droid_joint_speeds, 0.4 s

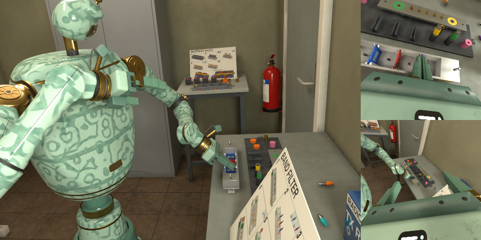R joints 64 46 -34 134 -108 69 -42, 377 -51 1277, 24 90 -36, 90 -8 43, 110. L joints 14 52 -46 123 22 -95 -67, 427 319 890, 67 31 -67, 42 -91 0, 2. Torso joints 390. Camera 879 -628 1469, -54 77 -34, 83 54 -10

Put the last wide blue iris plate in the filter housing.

[0.00, 0.00, 0.00, 0.00, 0.00, 0.00, 0.00, 0.00, 0.00, 0.00, -0.01, 0.00, -0.02, 0.01, 0.00, 0.69, 0.000]
